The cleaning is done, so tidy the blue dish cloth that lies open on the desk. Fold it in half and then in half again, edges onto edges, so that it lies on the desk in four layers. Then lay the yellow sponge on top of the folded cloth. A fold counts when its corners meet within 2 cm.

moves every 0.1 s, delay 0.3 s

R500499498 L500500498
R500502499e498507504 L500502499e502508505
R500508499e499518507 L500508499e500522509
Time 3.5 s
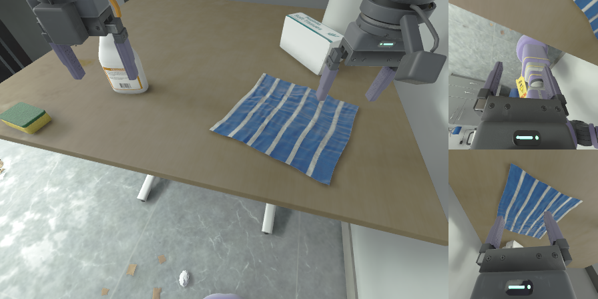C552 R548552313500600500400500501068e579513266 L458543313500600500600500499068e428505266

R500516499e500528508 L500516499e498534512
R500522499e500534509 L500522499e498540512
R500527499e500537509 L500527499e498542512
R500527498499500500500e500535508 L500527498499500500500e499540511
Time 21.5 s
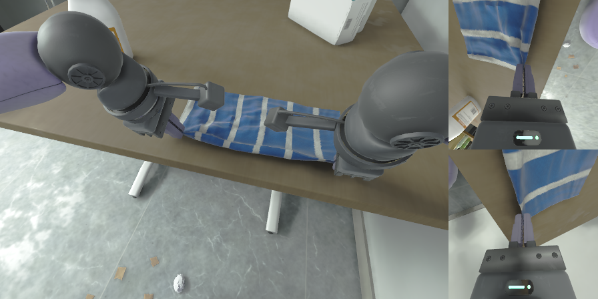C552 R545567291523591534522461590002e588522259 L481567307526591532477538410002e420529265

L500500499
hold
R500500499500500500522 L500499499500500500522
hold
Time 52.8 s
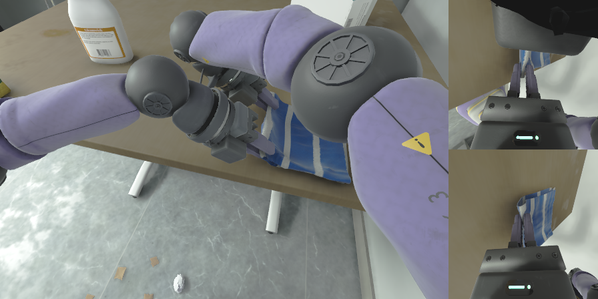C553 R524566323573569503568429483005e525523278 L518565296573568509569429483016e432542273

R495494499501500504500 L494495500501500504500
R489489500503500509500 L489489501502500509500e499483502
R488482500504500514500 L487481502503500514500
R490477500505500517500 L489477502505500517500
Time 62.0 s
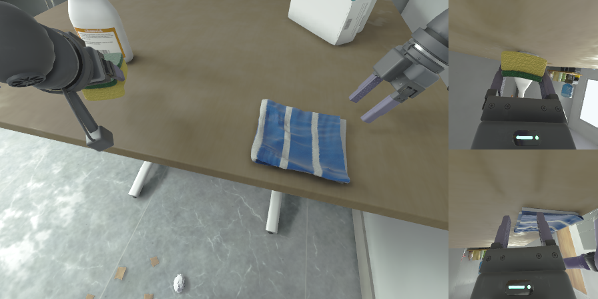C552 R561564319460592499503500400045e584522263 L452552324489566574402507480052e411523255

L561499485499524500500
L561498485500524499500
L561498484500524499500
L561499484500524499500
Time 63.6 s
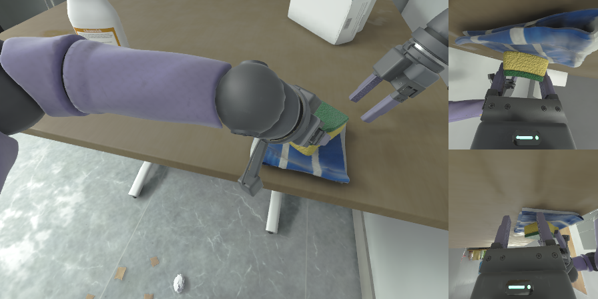C553 R561564319460592499503501400045e584522263 L535563305560567544436507577052e451525280

hold
hold
L498499499
L497499499
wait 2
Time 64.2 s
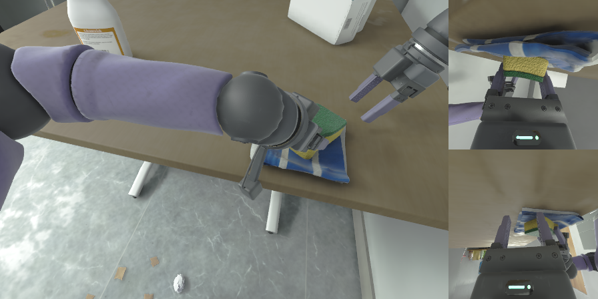C553 R561564319460592499503500400045e584522263 L535564305560567544436507577052e451526281

R499499498500500500524 L499499499500500500516
hold
hold
hold
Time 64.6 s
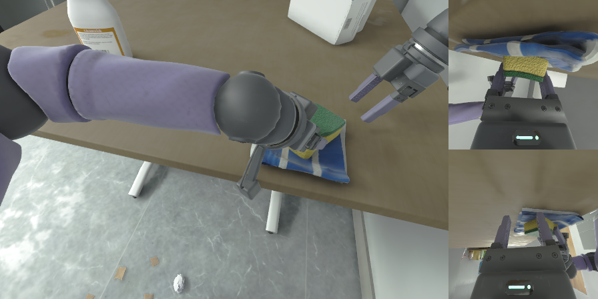C553 R561564319460592499503500400045e584522263 L535564305560567544436507577052e450526280

hold
L499499499502500501500
L499500499504500503500
R501494497500500498500 L495499496505500504500
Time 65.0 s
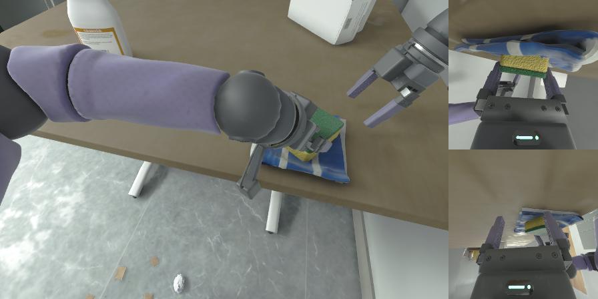C553 R561564319460592499503500400068e584522263 L535564305560567544436507577068e450526280

R504486495500500495500 L490497492504500503500
R507478493500500492500 L485495487502500502500
R510472491500500489500 L482493484
R512469490501500488500 L484486486
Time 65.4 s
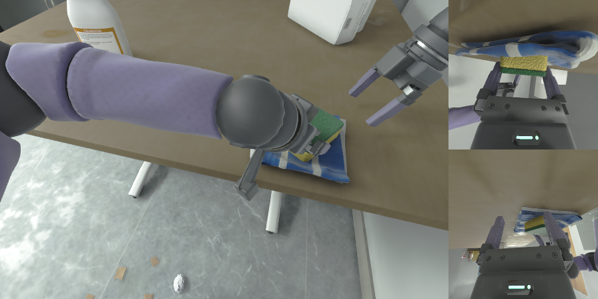C553 R562562319462592499503500400068e583521262 L533564304557567548436500577068e451525280

R512469491501500488500e493480500 L487477489
R510474492500500490500 L484469493
R507480493500500492500 L479465497
R503489495 L473469500
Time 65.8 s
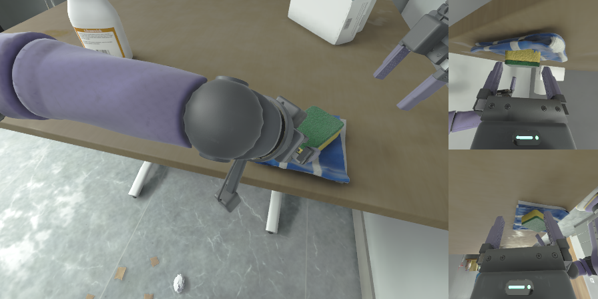C552 R567550316477597500503501400068e584515260 L527559299556567549436498577068e445522279

R500496498500500498500 L468477503
L472484504
L479489503
L488494501
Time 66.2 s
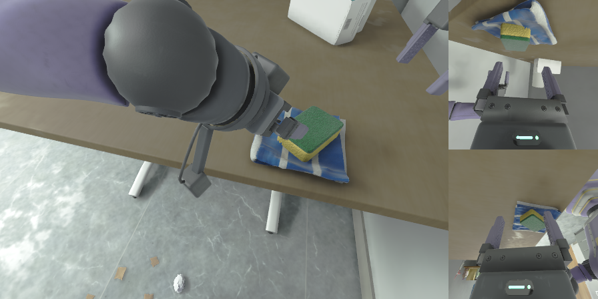C552 R570543314486599500503501400068e582509259 L517546298556567549436498577068e436515274

hold
R499499498 L499499499
hold
R499499498
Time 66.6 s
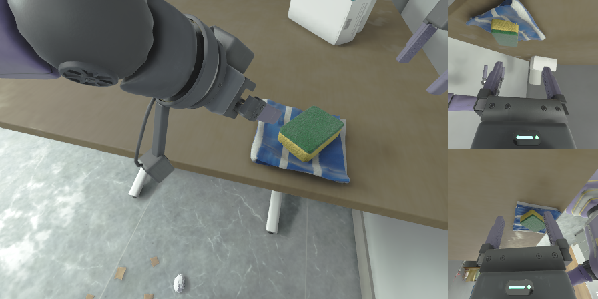C552 R570543314487599500503501400068e582509259 L510542299557567548436499577068e428514268

hold
hold
hold
hold
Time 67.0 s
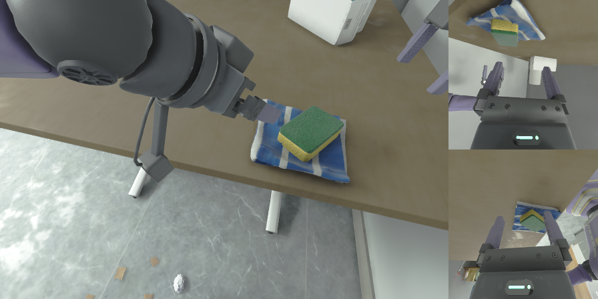C552 R570543314487599500503501400068e582509259 L509542299556567548436498577068e427514268

hold
hold
hold
hold
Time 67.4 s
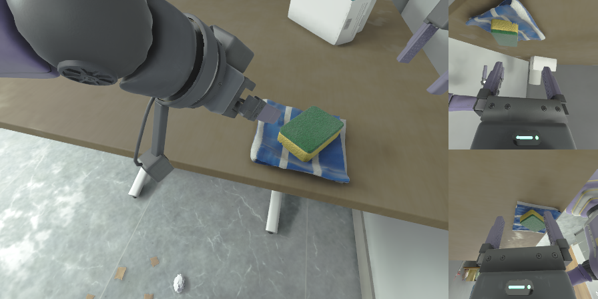C552 R570543314487599500503501400068e582509259 L510542299556567548436498577068e427514268

done
